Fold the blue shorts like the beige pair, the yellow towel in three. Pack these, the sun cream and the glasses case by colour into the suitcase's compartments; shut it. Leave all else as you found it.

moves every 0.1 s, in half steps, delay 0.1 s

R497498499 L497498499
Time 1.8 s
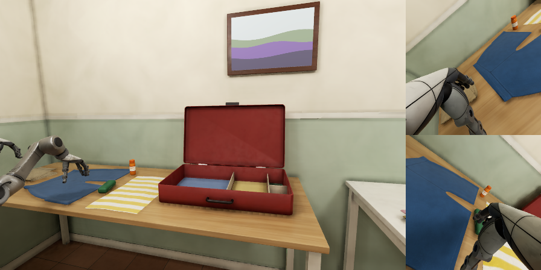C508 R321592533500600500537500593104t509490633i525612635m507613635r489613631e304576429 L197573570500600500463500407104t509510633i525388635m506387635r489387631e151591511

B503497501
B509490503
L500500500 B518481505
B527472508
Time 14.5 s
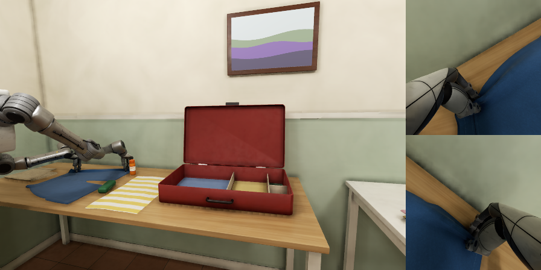C508 R348620657500600500523500597011t515532635i525561635m507558636r489555632e336558546 L252619656500600500498500400004t516464636i525445636m507443636r489444632e197579561

Ri500494500m500498499 L499506498t502486496i498506498m499503498r500503499
Ri500494499 Lt504471490i496513495m499506496
Ri499494499 Lt506458482i494520491m499509494
Rt502517496i498492497m499494498 Lt506457479i494521489m499511494
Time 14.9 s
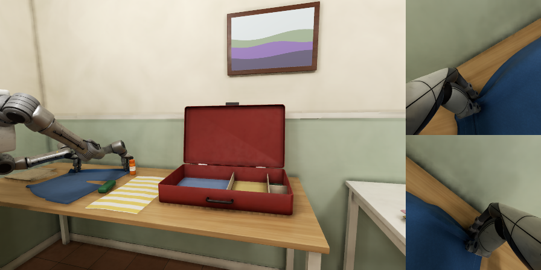C508 R348620658500600500523500597009t515530635i525556636m507555636r489551632e336558546 L252619656500600500498500400002t516464635i526446636m506445636r489448632e197579561

Rt503531489i496486493m499490495 L497506499t506457479i494521489
Rt505541482i495481489m499486493 Lt506457479
Rt504536484 Lt506458479
Rt504535484i495482491 Lt506458479
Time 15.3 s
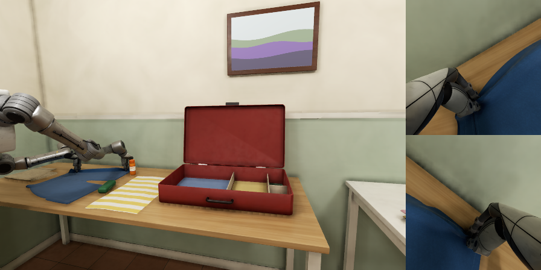C508 R348620657500600500523500597000t516537633i525552635m506554635r489551632e336558546 L252619656500600500498500400000t516461635i525446636m506445636r489448631e197579561

R499506498t504535484i495480491m497487494 Lt506458479
Rt504536484 Lt506458479
Rt504536483i494480490m497486494 L497508499t506459479
Rt505537483i494480490 Lt506459479
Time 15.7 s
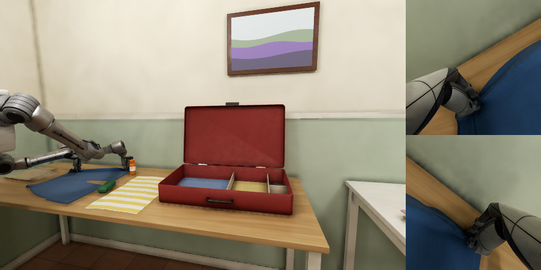C508 R348620657500600500523500597000t516537634i525552635m507554636r489551632e335558546 L252619656500600500498500400000t517461635i525445636m506445636r489448631e197579561

Rt505538482 Lt506459479
R500506496t505538482 L497506499t506459479
Rt505538482i494479489m499487493 Lt506459479i494524488
Rt505538482 Lt506459479
Rt505539482 Lt506459479
Rt505539482 L497508499t506459479
Rt505539482 Lt506459479
Rt505539482 L497506499t506459479
Rt505539482 Lt506459479
Rt505539482 Lt506459479
Rt505539481 Lt506459479
Rt505539481 Lt506459479
Rt505539481 Lt506459479
Rt505539481 Lt506459479
Rt505539481 Lt506459479
Rt505539481 Lt506459479
Rt505539481 Lt506459479
Rt505539481 Lt506459479
Rt505539481 Lt506459479
R500502496t505539481 Lt506459479
R501494493t505539481 L498500496t506459479e492498506
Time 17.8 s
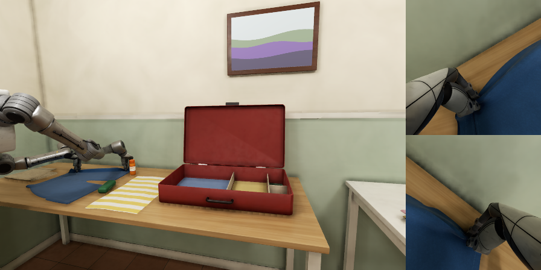C508 R348620657500600500523500597000t516537634i525552635m506553636r489551632e336558546 L252619656500600500498500400000t517461635i525446636m505445636r489449631e197579561

R500484491t505539481 L497494495500502500500t506459479e487496509
R498470487500502500500t505539481 L496486493500504500500t506459479e486496507
R497462486t505539481 L496478491t506459479
R496458482t505539481 L496474488499504498500t506459479
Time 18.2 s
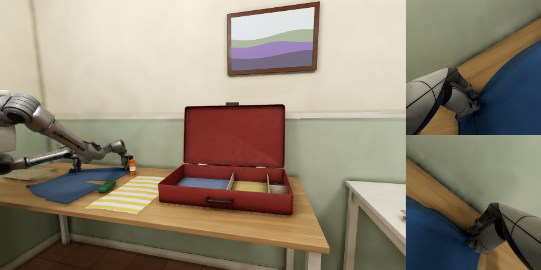C508 R348617657500600500523500597000t516537634i525552635m506554636r489551632e337559544 L251618655500600500497500400000t517461635i525446636m505445636r489449631e195579562

R493456481t505539481 L495472489t506459479
R494454479499500503500t505539481 L495472489500504500500t506459479m500512493
R496452478499502503500t505539481 L495472489500504500500t506459479
R495450476t505539481 L496470487500506500500t506459479
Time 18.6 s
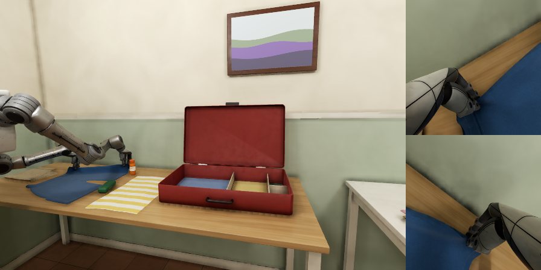C508 R347608653500600500524500597000t516537634i525552635m506554636r489551632e341562540 L251613653500600500494500400000t517460635i525445636m505444636r489449631e193579561

R491450473t505539481 L495470485t506459479
R488448468t505539481 L496470482498506501500t506459479
R489446465t505539481 L495470480498506501500t505459479
R489446461497502499500t505539481 L494470479500506500500t505459479
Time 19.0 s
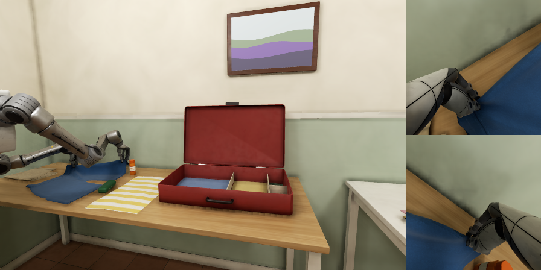C508 R346600649499600500525500597000t516537634i525552635m506554636r489551632e343564536 L250608651500600500491500400000t517460635i525445636m506444636r489449631e191579561

R487446457t505539481 L492470475500506500500t505459479
R485444452t505539481 L491472473500506500500t505459479
R484446450t505539481 L490472471500506500500t505459479
R484448445t505539481 L491472469498506501500t505459479
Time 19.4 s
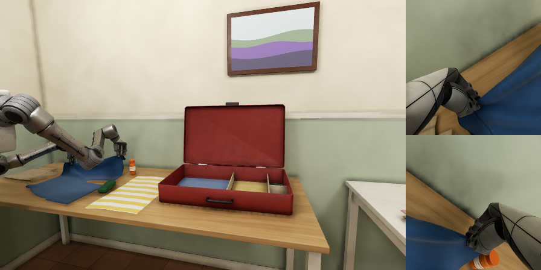C508 R343587639500600500526500597000t516537634i525552635m506554636r489551632e346566532 L248602646500600500486500401000t517460635i525445636m506444636r489449631e188580559

R484450445t505539481 L491474469498506501500t505459479
R483454444498502501500t505539481 L491476469500506500500t505459479
R483458444t505539481e510506484 L490478467500506500500t505459479
R482462442t505539481 L490478467498506501500t505459479
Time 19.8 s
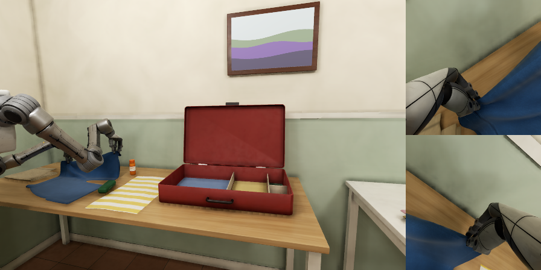C508 R339577628500600500526500597000t516537634i525552635m506554636r489551632e347568527 L247597640500600500482500402000t517460635i525445636m506444636r489449631e185581557

R482466442t505539481 L488480468498504501500t505460479e481498498
R483470444t505539481 L488484468498504501500t505460479e470494502
R481472445t505539481 L488484468500506500500t505460479e471496501
R482474446498502501500t505539481 L491486469t505460479e481500494
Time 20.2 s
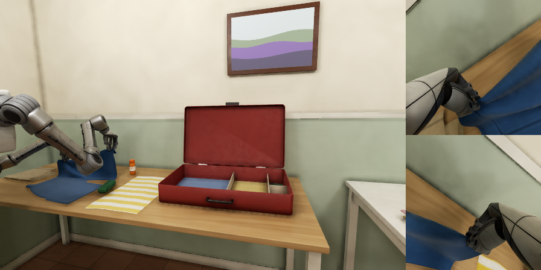C508 R336571617500600500527500596000t516537634i525552635m506554636r489551632e348571523 L245593633500600500479500402000t517460635i525445636m506444636r489449631e180581556

R485476447t505539481 L491488469499504498500t505460479
R485478447t505539481 L491488469498504501500t505460479
R484480450t505539481 L490488471498504501500t505460479
R486484453t505539481 L491490473500504500500t505460479
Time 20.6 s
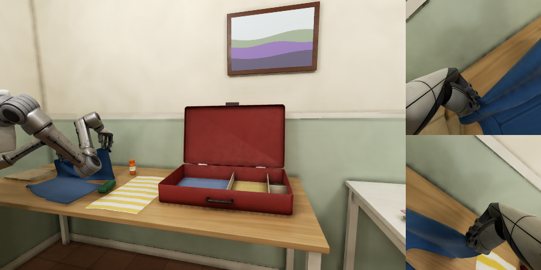C508 R332566606499600500527500596000t516537634i525552635m506554636r489551632e348573519 L243591627500600500476500403000t517460635i525445636m506444636r489449631e177582553

R487486457t505539481 L491492473500504500500t505460479
R487488460t505539481 L492494475t505460479
R488490463t505539481 L494494479498502501500t505460479
R490492467t505539481 L495496480498502501500t505460479
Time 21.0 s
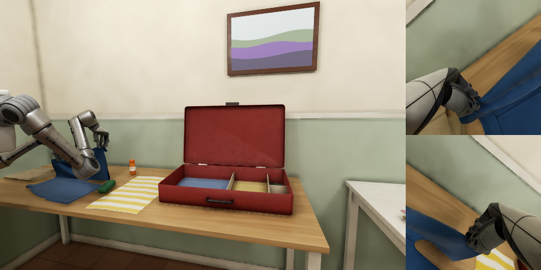C508 R330563597499600500528500596000t516537634i525552635m506553636r489551632e347575517 L241589622500600500473500404000t517460635i525445636m506444636r489449631e174583550

R491492473500502500500t505539481 L495496485500502500500t505460479
R495494485t505539481 L496496491t505460479
Rt505539481 L497496495t505460479
Rt505539481 Lt505460479
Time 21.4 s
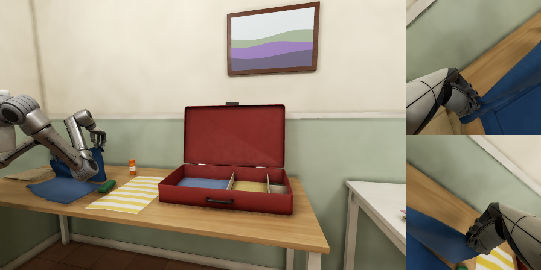C508 R328562592499600501528500596000t516537634i525552635m506553636r489551632e346576515 L240589619500600500472500404000t517460635i525445636m506444636r489449631e173583549

Rt505539481 Lt505460479
Rt505539481 Lt505460479
Rt505539481 Lt505460479
Rt505539481 Lt505460479
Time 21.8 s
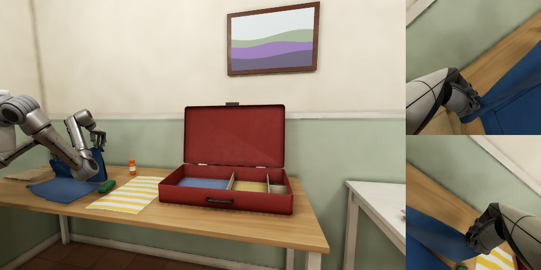C508 R328562592499600500528500596000t516537634i525552635m506553636r489551632e346576515 L240589619500600500472500404000t517460635i525445636m506444636r489449631e173583549

Rt505539481 Lt505460479
Rt505539481 Lt505460479
Rt505539481 Lt505460479
Rt505539481 Lt505460479
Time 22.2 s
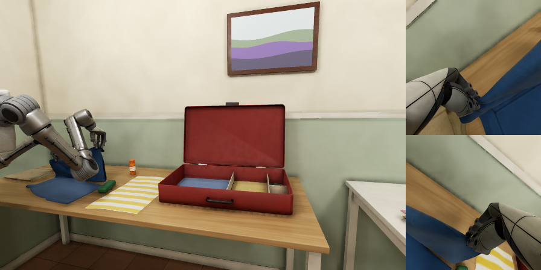C508 R328562592499600500528500596000t516537634i525552635m506554636r489551632e346576515 L240588619500600500472500404000t517460635i525445636m506444636r489449631e173583549

Rt505539481 Lt505460479
Rt505539481 Lt505460479
Rt505539481 Lt505460479
Rt505539481 Lt505460479
